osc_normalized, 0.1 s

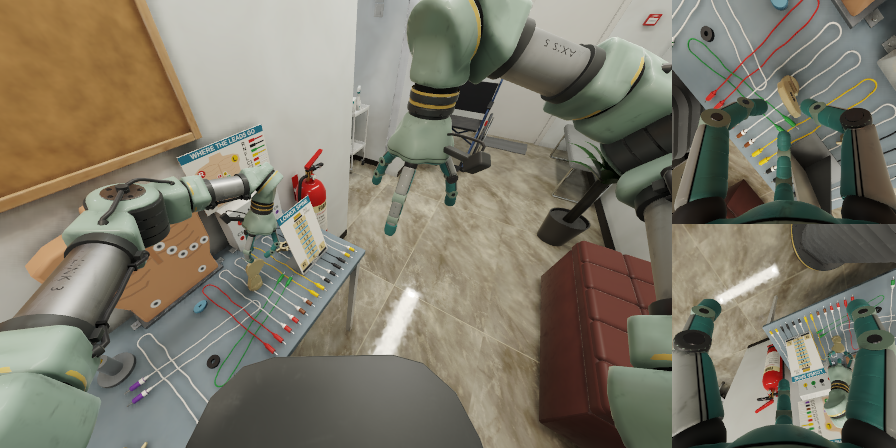R 432 -134 1220, 0 0 -100, 0 100 0, 142, tips 0 -82 147, 71 41 147, -71 41 147. L 548 235 930, -26 26 -93, 71 71 0, 44, tips 0 30 147, 26 -15 147, -26 -15 147. Base. Camera 110 -1 1470, 72 -1 -69, -2 -100 0

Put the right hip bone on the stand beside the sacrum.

[0.000, 0.000, 0.000, 0.000, 0.000, 0.000, -1.00, 0.000, 0.000, 0.000, 0.000, 0.000, 0.000, 0.000, 0.000, 0.000, -0.009, 0.014, -0.071, 0.012, 0.003, 0.000, 0.37, 0.000, 0.000, 0.000, 0.000, 0.000, 0.000, 0.000, 0.000, 0.000, 0.000, 0.000, 0.000]
